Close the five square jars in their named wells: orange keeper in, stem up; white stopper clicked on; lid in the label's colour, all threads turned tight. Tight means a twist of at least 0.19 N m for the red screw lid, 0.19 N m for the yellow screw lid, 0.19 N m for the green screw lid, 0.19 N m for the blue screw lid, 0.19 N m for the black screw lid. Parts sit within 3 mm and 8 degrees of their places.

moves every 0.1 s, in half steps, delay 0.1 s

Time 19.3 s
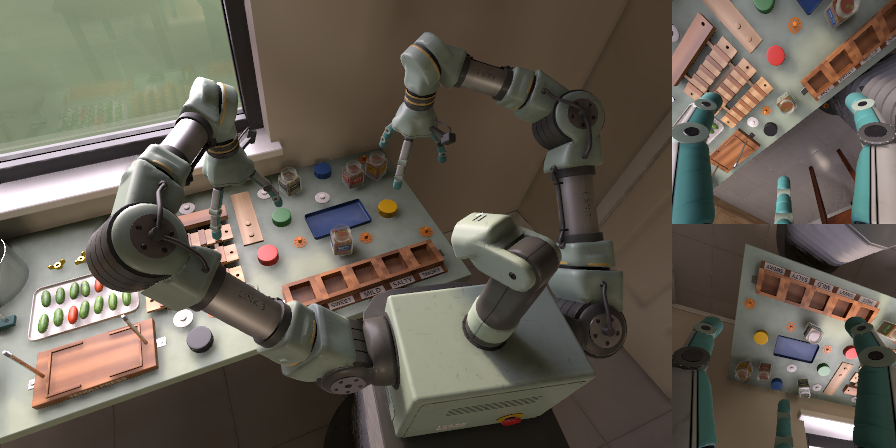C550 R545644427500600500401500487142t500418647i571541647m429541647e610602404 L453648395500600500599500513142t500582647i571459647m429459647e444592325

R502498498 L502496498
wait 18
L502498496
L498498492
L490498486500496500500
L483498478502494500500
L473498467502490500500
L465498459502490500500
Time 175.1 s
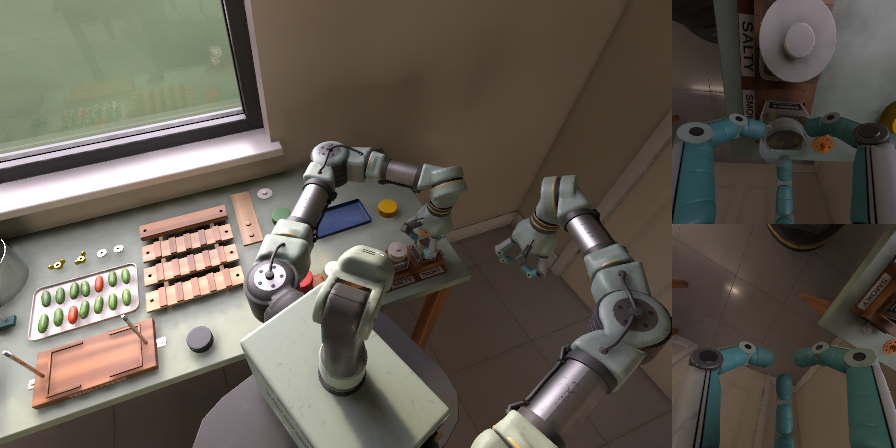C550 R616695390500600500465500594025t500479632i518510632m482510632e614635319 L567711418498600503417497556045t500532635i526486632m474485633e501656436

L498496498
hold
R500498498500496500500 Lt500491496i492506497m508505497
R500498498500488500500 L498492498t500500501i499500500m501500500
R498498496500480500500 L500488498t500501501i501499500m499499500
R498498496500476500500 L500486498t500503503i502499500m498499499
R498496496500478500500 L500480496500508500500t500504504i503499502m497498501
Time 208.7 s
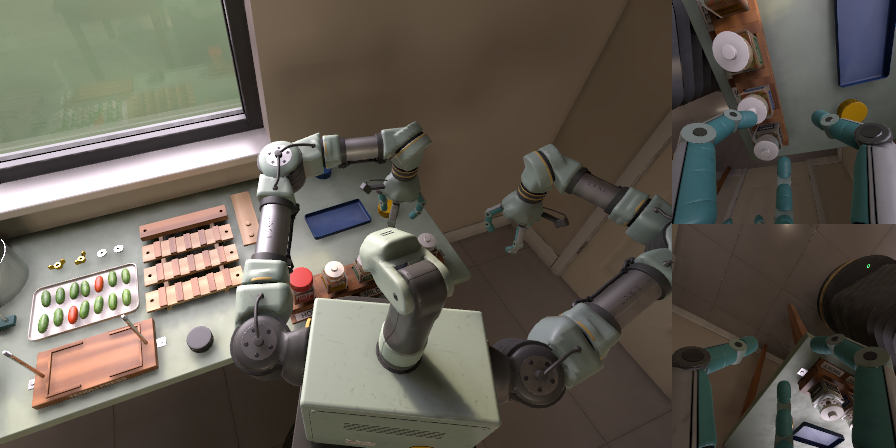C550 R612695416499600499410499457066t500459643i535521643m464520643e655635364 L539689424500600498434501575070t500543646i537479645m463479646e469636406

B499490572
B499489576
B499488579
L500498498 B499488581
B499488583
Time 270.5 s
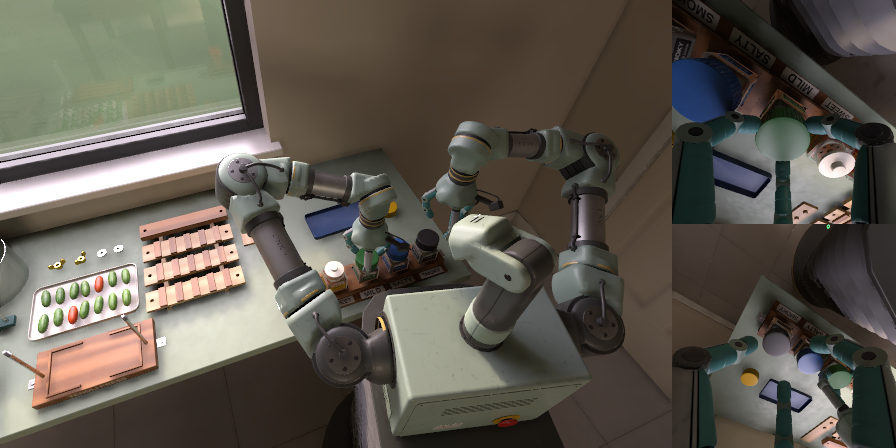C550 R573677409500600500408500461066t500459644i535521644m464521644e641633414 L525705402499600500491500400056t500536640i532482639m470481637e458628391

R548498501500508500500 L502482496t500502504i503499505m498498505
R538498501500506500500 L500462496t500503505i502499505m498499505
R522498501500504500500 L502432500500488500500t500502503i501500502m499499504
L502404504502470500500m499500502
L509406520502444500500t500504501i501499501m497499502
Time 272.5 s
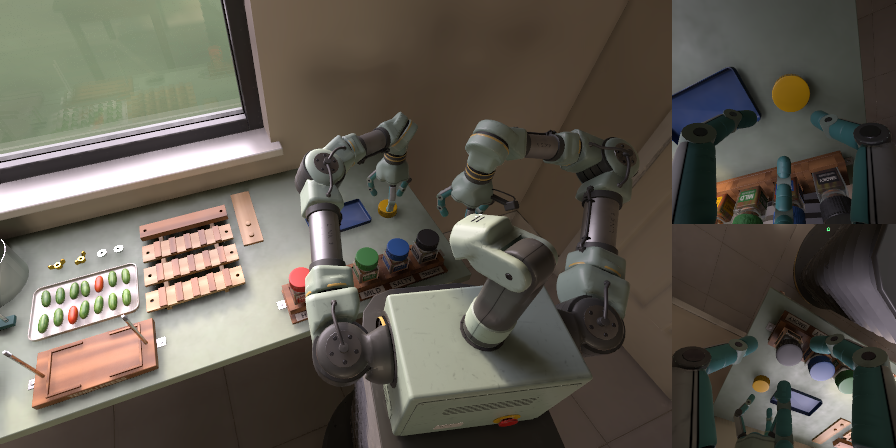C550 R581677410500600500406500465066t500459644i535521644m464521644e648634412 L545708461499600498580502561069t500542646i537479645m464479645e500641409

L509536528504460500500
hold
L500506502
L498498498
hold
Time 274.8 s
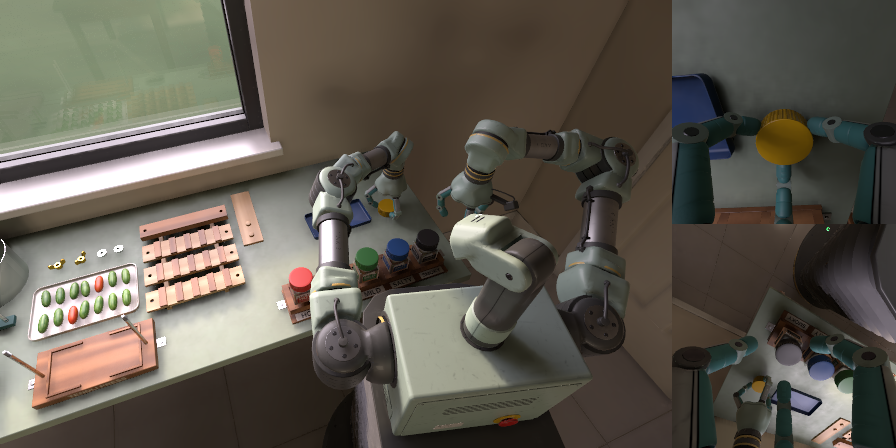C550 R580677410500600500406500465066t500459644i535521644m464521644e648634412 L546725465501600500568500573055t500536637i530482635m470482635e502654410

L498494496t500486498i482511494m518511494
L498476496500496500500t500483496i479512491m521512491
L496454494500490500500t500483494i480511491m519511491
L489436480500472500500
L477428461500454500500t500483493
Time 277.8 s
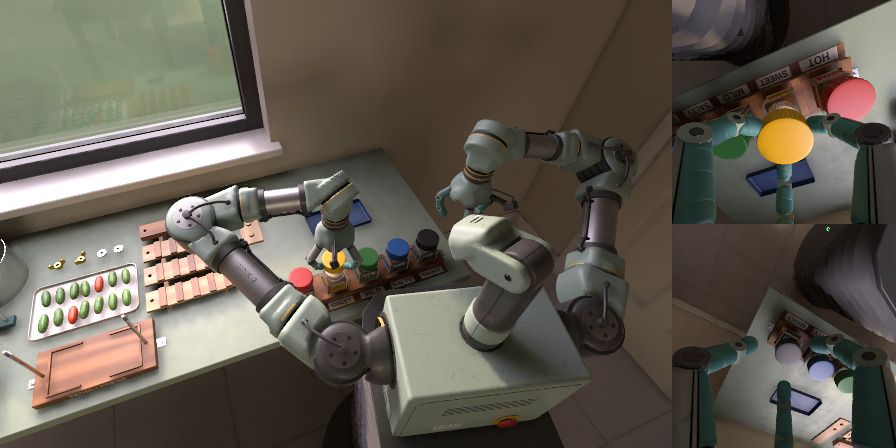C550 R580677410500600500406500465066t500459644i535521644m464521644e648634412 L503697394499600501413500451052t500535640i529484636m471484636e436643376

hold
hold
hold
hold
L504498500
hold
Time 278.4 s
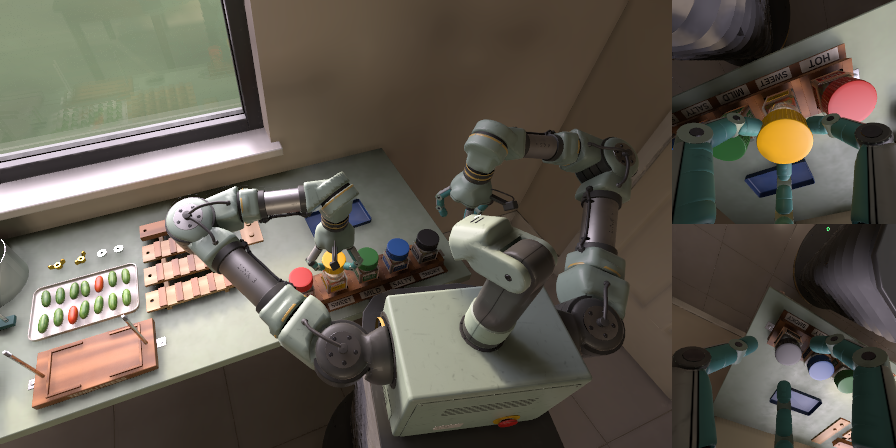C550 R580677410500600500406500465066t500459644i535521644m464521644e648634412 L503697394499600500413500451052t500534639i529483636m471483637e436643376

L504498500
Li483513493
hold
hold
L502508498
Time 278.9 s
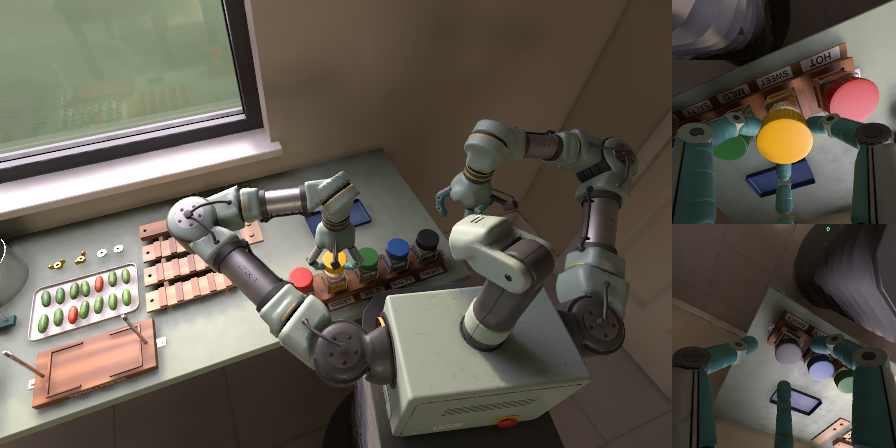C550 R580677410500600500406500465066t500459644i535521644m464521644e648634412 L504697394499600500413500451052t500534639i529483637m471483637e437643376

L502520498
L500530498
L500530500
L500526498
L502520498
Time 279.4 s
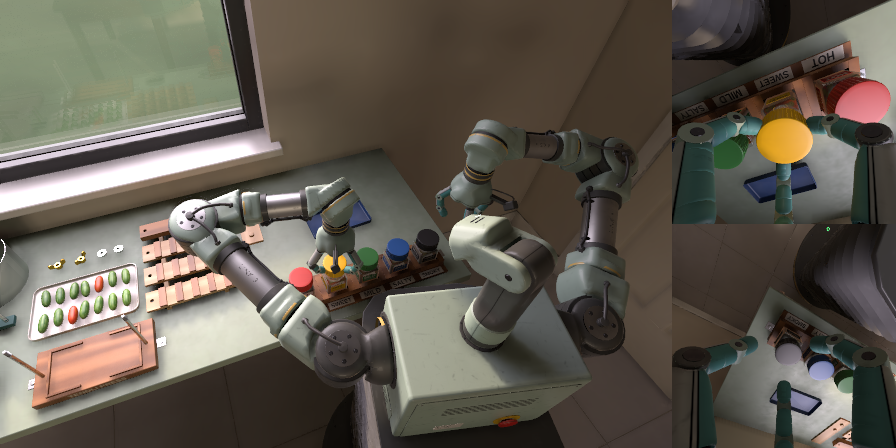C550 R580677410500600500406500465066t500459644i535521644m464521644e648634412 L504702394499600500413500451052t500534639i529483637m471483637e436646377

L502512498i481512491m517513492
hold
hold
L500504498
hold
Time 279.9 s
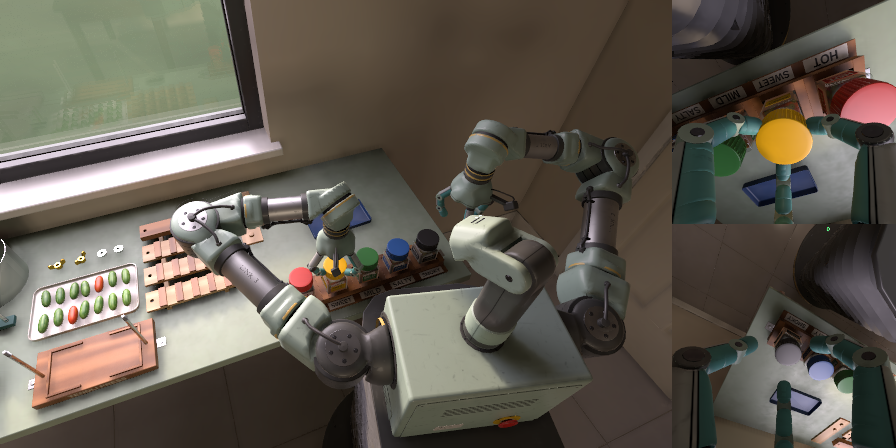C550 R580677410500600500406500465066t500459644i535521644m464521644e648634412 L504704394499600501413499451052t500534638i529482638m472483637e437647377

L500504498500508500500
L500504498500546500500e502490498
L500504498500590500500
L500502498500622500500
L500500498500634500500
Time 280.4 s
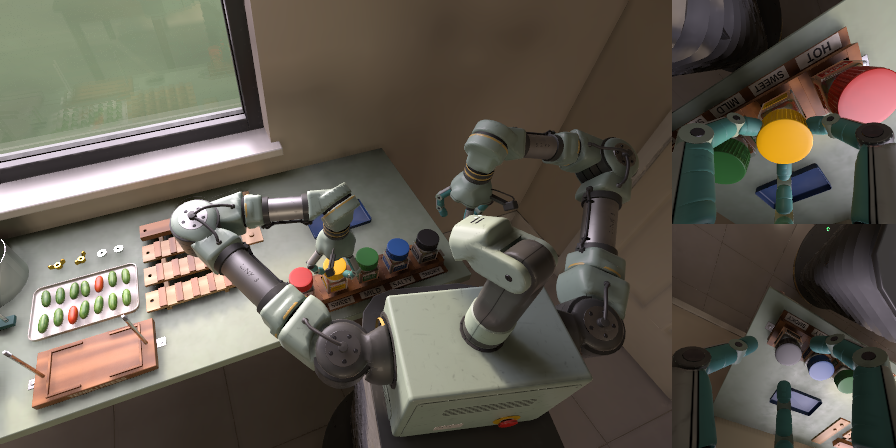C550 R580677410500600500406500465066t500459644i535521644m464521644e648634412 L504704394499600501402499481052t500534639i529483637m471483637e436645377

L500500498500638500500
L500500498500638500500e502480494
L500500498500638500500
L500500498500638500500
L500500498500638500500i483513492m518512492
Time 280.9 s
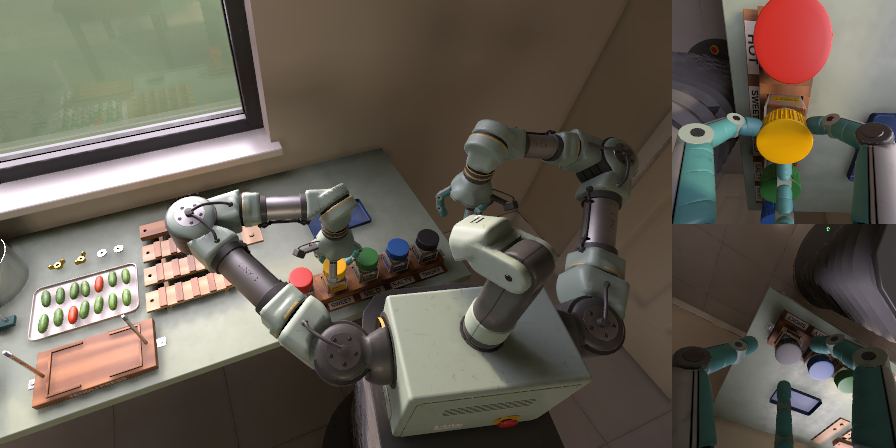C550 R580677410500600500406500465066t500459644i535521644m464521644e648634412 L504704394501600501433500574052t500534639i528482637m471483637e436640375

L500500500502640500500e506478496
L500500500502640500500
L500500500502640500500
L502500500502638500500
L502500500500638500500
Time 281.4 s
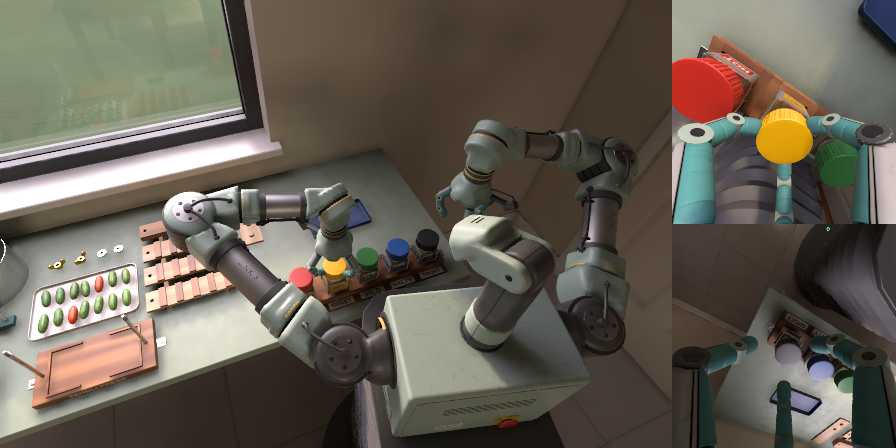C550 R580677410500600500406500465066t500459644i535521644m464521644e648634412 L504705394501600500530499596052t500534639i528482637m471483637e436636374

L502500500500638500500
L502500500500640500500e506480500
L502500498502640500500
L502500498502638500500
L502500498500638500500
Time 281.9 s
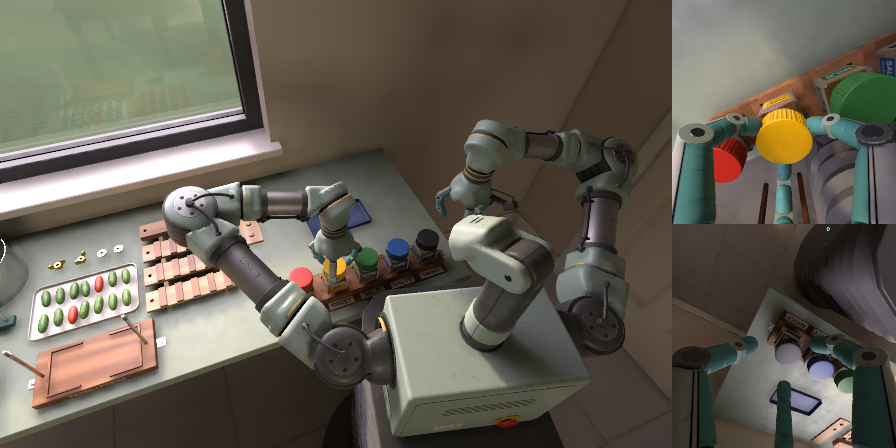C550 R580677410500600500406500465066t500459644i535521644m464521644e648634412 L504705394501600499597499523052t500534639i528482637m471483637e438632374

L502500500500638500500
L502500498500640500500t500482491i484514492m519511492e510480502
L502500498500640500500
L502500498500640500500
L502500498500638500500
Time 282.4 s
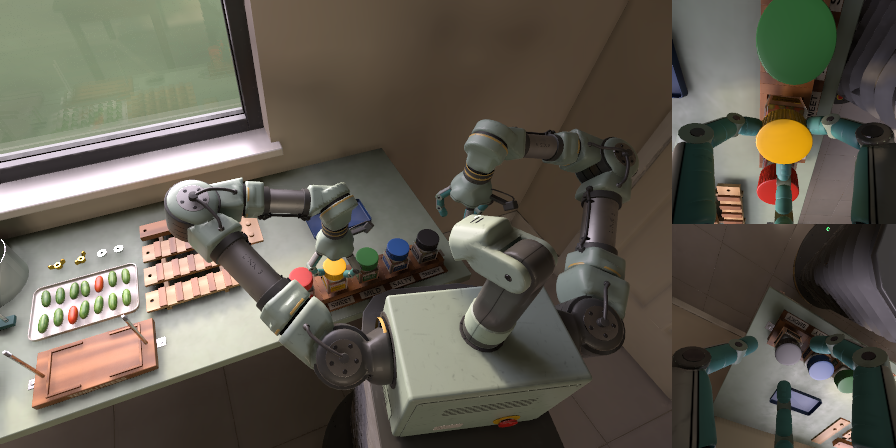C550 R580677410500600500406500465066t500459644i535521644m464521644e648634412 L504705394499600499569500428052t500534639i529483637m471483637e440628374

L502500498500638500500
L502500498500638500500
L502500498500638500500e510482500
L502500498500632500500
L502500498500594502500
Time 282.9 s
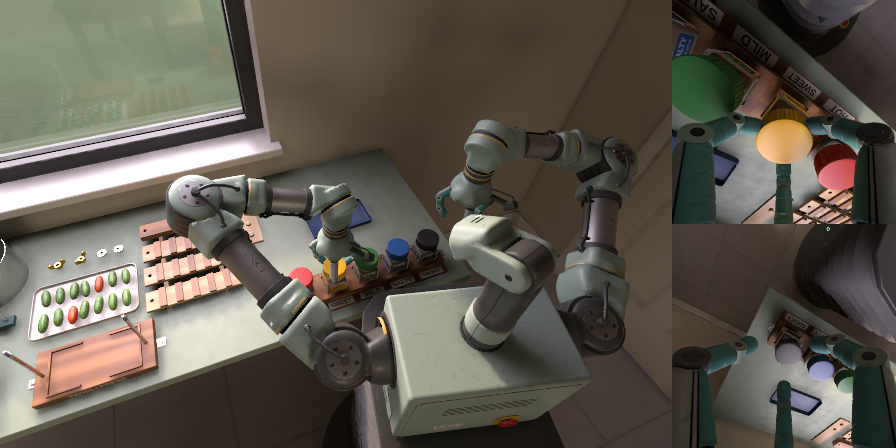C550 R580677410500600500406500465066t500459644i535521644m464521644e648634412 L504705394499600500474500403052t500534639i529483637m471483637e441625373

hold
hold
hold
hold
Lt500485493i487510495m514509495
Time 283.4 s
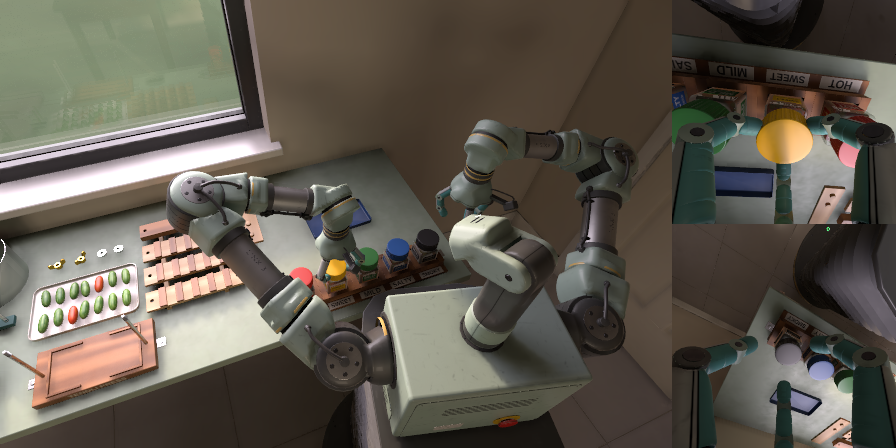C550 R580677410500600500406500465066t500459644i535521644m464521644e648634412 L504705394499600501446500416052t500535639i529483637m471483638e441624373

L502498498t500495499i495504499m505503499
L502494498498490500500t500501501i500500501m500500501
L500492498500476500500t500502503i502499503m499499503
L500492498500446500500t500502504i502499505m498499505
L500494498500416500500t500503504i502498505m497498505
L502496498502388500500i502499504m498499504
L502496498502372500500i501499501m499500501
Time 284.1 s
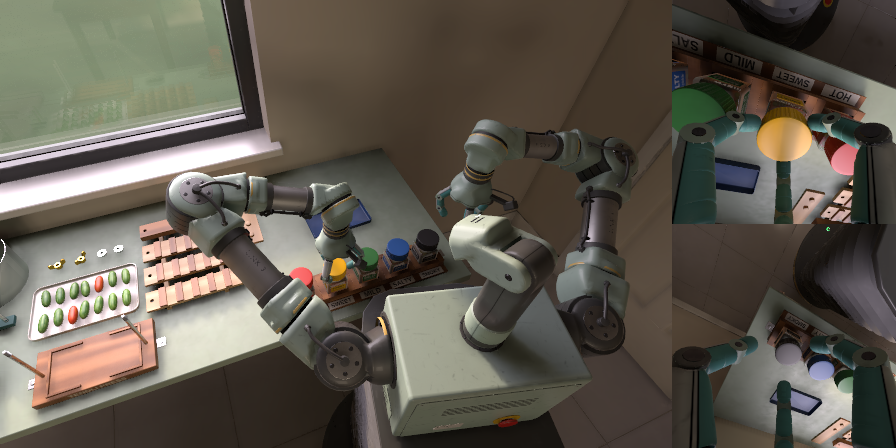C550 R580677410500600500406500465066t500459644i535521644m464521644e648634412 L504704394499600500478499402060t500539644i533481643m468481643e441625373

L502496498502364500500t500502500i501499500m499500500e498512504
L500498498502360498500i502499500m498499500
L500498498502360500500
L500498496502360500500m498499500
L502498498500360500500e498516506
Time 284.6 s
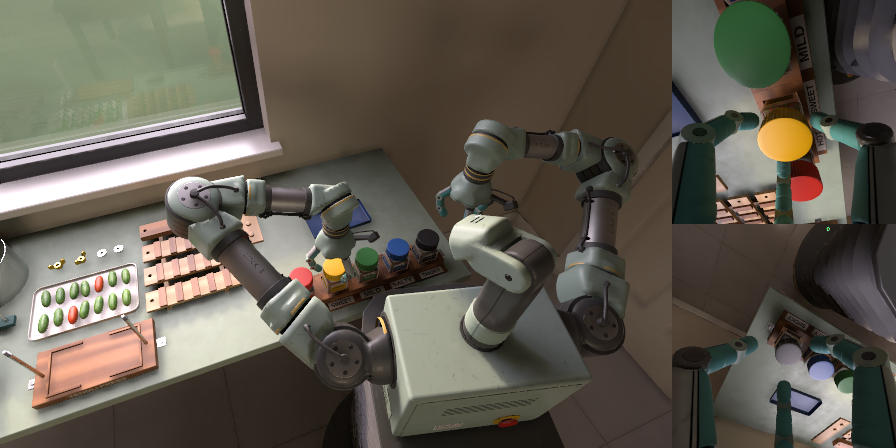C550 R580677410500600500406500465066t500459644i535521644m464521644e648634412 L504704394499600500572501431065t500541644i535480644m466480644e440628374

L502498498500360498500
L500498498502360498500m499500500
L500498498502360500500
L500498496500360500500
L502496498500360500500e498514504
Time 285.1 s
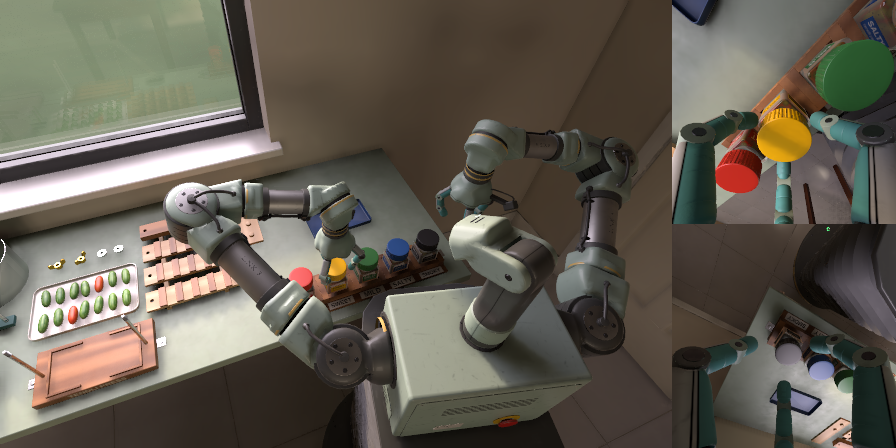C550 R580677410500600500406500465066t500459644i535521644m464521644e648634412 L504704394500600500592500539066t500541644i535480644m464480644e438633374

L502498498500358500500
L502498498502358500500
L500498498500360500500
L500498498500360500500
L500498498500360500500e500518506
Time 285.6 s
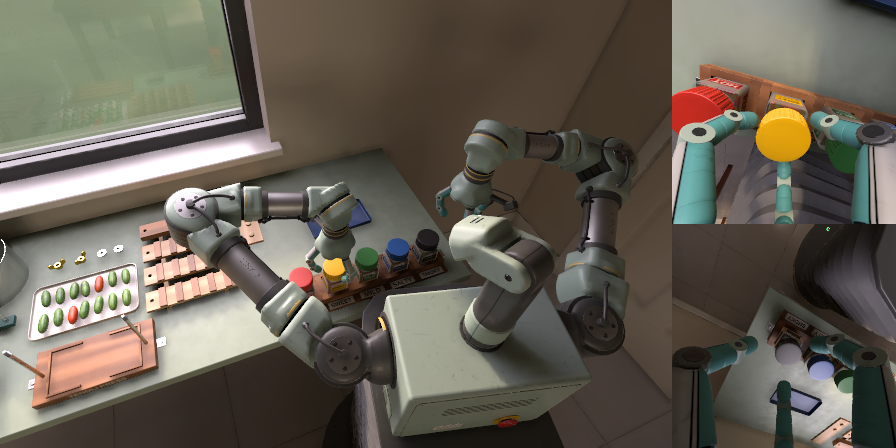C550 R580677410500600500406500465066t500459644i535521644m464521644e648634412 L504704394500600500521500598066t500541644i535480644m464480644e437637375

L502498498500360500500t500498497i497502495m503502495
L502496498500360500500t500496494i496502494m504502494
L502498498500368500500t500496494m504502494
L500498498500406500500t500495494i497502494m504502494
Li501499501m500501500
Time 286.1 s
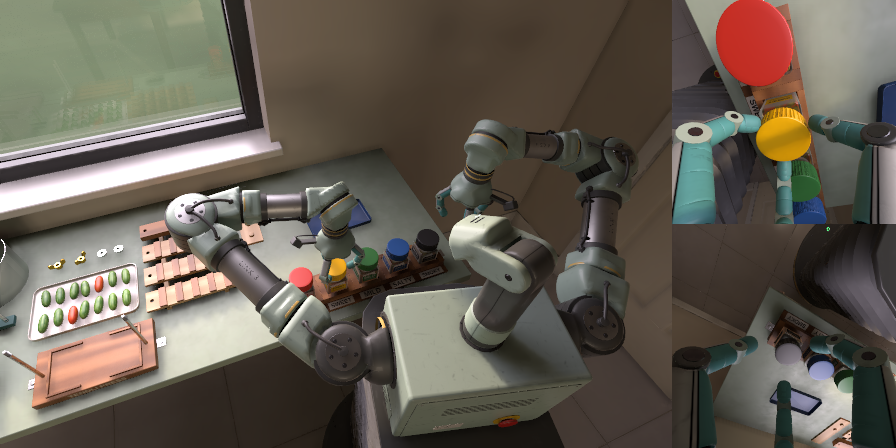C550 R580677410500600500406500465066t500459644i535521644m464521644e648634412 L504704394500600500427500569058t500537638i532482638m468481638e436641375

L500498498500484500500t500498498m500500501
L502496498t500496502i491504498m508505498
Lt500489500i482510491m517510492
L502496498500508500500t500484497i477514487m523513488
L502496498500546500500t500483495i479512489m521512489
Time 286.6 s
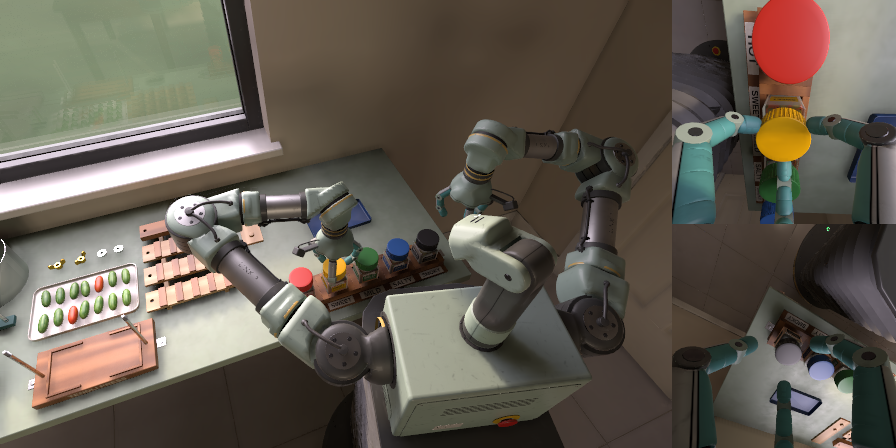C550 R580677410500600500406500465066t500459644i535521644m464521644e648634412 L504704394500600500419500559053t500535639i530483637m470484637e436641376

L502496498500592500500m520510490e504480498
L504498498500624500500t500484494
L504496498500636500500
L504496496500638500500t500484493
L502496496500638500500
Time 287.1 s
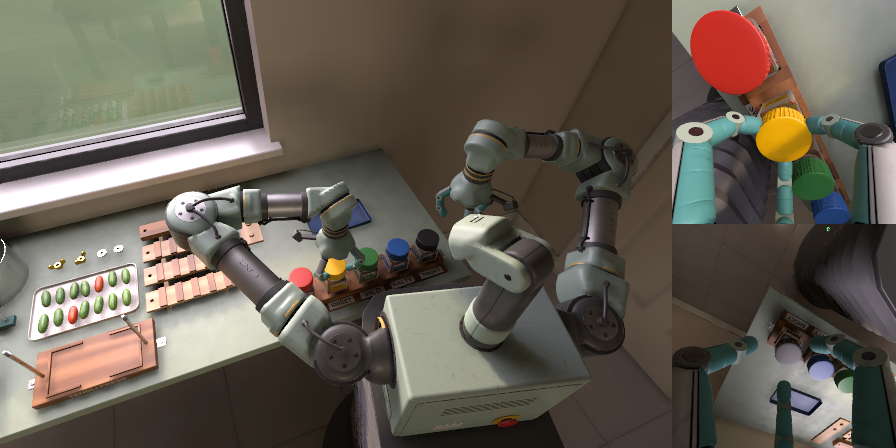C550 R580677410500600500406500465066t500459644i535521644m464521644e648634412 L504704395500600500480500598052t500534639i530483637m471484636e437637375

L502496496500638500500e506478498
L502496496500640500500
L502496496500640500500
L502496498500640500500
L502498498500638500500
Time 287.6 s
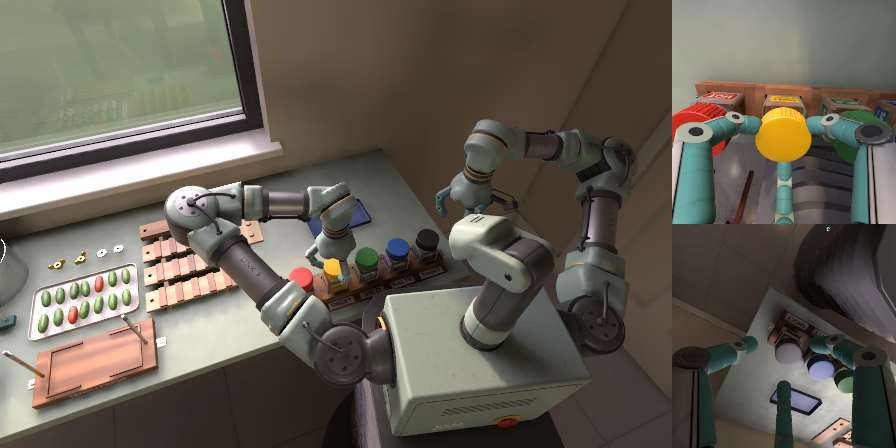C550 R580677410500600500406500465066t500459644i535521644m464521644e648634412 L504705394500600500575500566052t500534639i530483637m471484636e438633375

L502496498500638500500t500483493i480512491m520510491e508480498
L502496496502640500500
L502496496502640500500
L502496496500640500500
L502496496500634500500
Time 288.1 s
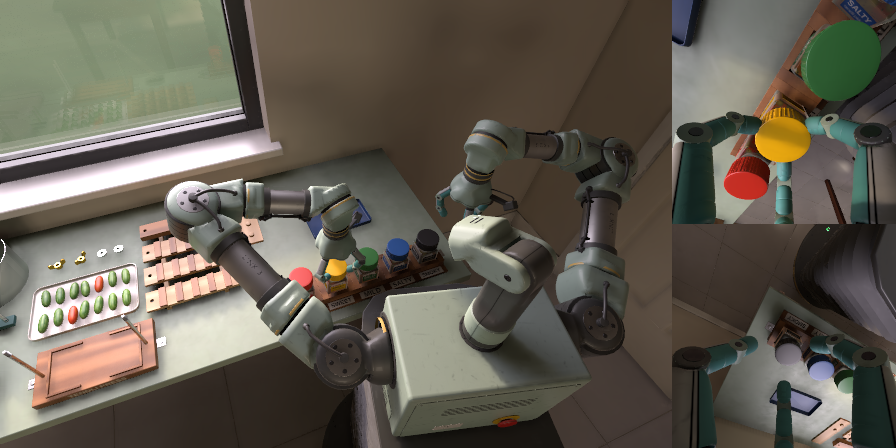C550 R580677410500600500406500465066t500459644i535521644m464521644e648634412 L504705394500600500595500468052t500533639i530483637m471483636e439630374

L500498498500610500500
L500498498500580500500e502488498
L502496498500560500500t500483492m519510492
L502496498500552500500
L502496498500550500500
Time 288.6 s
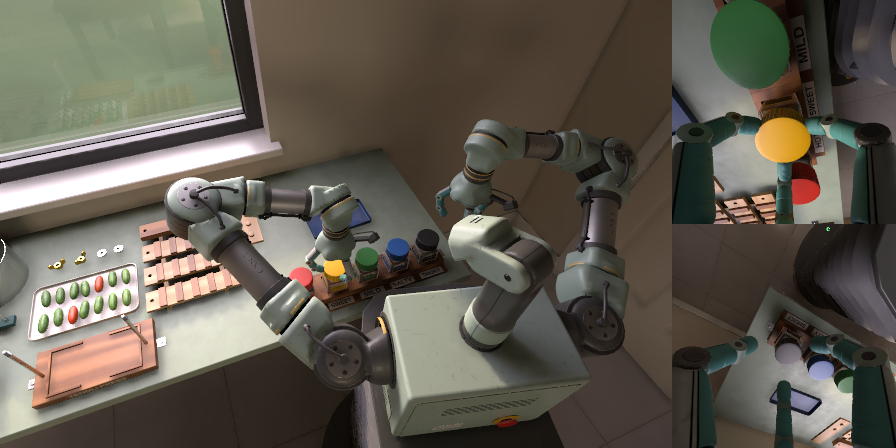C550 R580677410500600500406500465066t500459644i535521644m464521644e648634412 L504705394500600500552500414052t500533639i530482637m470484637e440627374

L502496498500548498500
L502496496500540498500t500483491i482514491m521508491
L500496496500530500500
L502498498500496500500t500482491i483515491m522507491
hold
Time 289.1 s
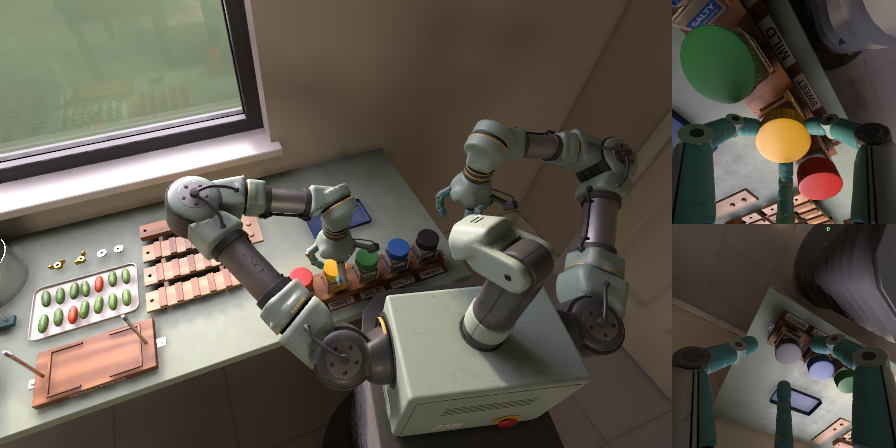C550 R580677410500600500406500465066t500459644i535521644m464521644e648634412 L504705394499600500525500403052t500533639i529481638m469485637e440627373

hold
L502496498
hold
Lt500485492i485512493m516508494
Lt500494498i494505498m507503498
L502494498t500501501i500500501m500500501
Lt500502503i501499503m499499503
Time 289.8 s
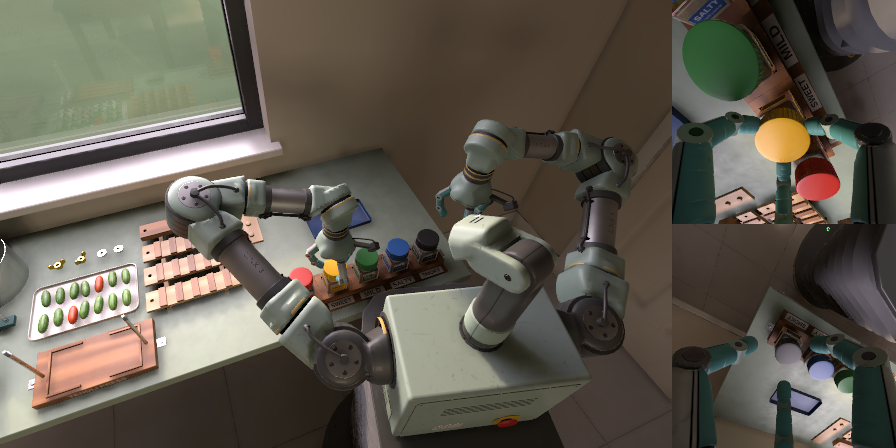C550 R580677410500600500406500465066t500459644i535521644m464521644e648634412 L504705394500600500531500405054t500533639i531482639m470482637e440627373

L502492498t500502503i502499504m498499504
L502478498t500503504i503499505m498499505
L502456498t500502503i502499503m498499504
L502426498i500500501m499499503
L502400498t500502502i500500501m499499503
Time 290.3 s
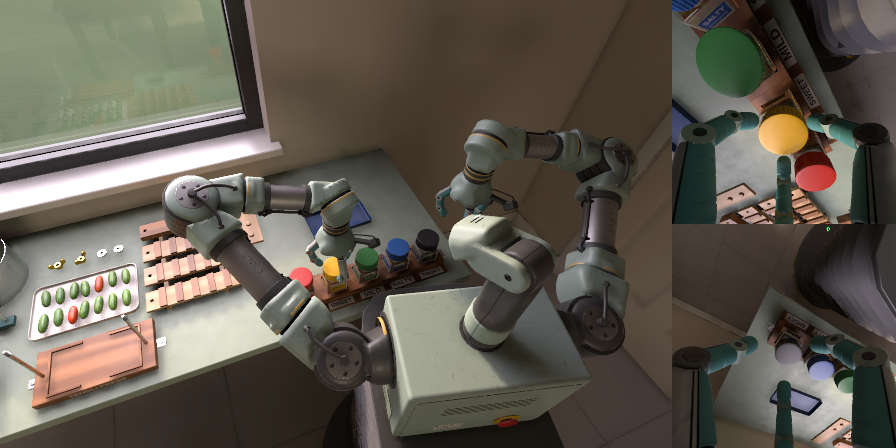C550 R580677410500600500406500465066t500459644i535521644m464521644e648634412 L504698394500600500531500405062t500537644i535480644m466480643e440623371

L500392498t500510503i506497503m494496503
L500396496i507496503m494496503
L500420496t500508501m494497501
L502444498
L502470498
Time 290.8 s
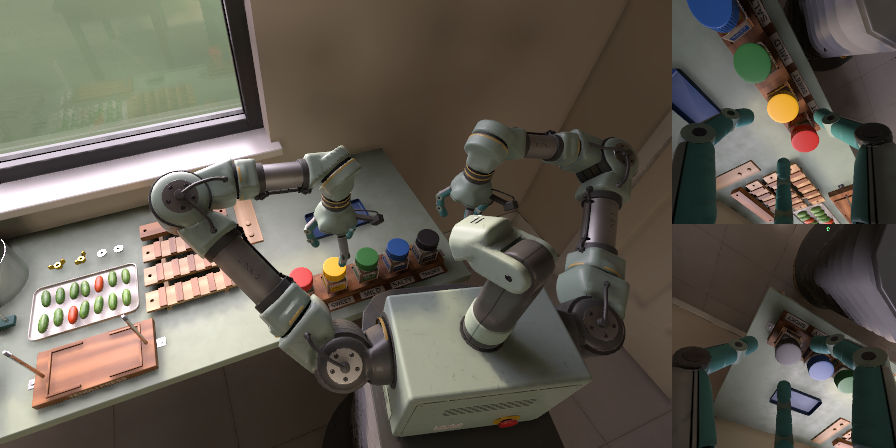C550 R580677410500600500406500465066t500459644i535521644m464521644e648634412 L504678394500600500531500405079t500548647i541476647m459476646e441614364

L502486498500500500500
hold
hold
hold
hold
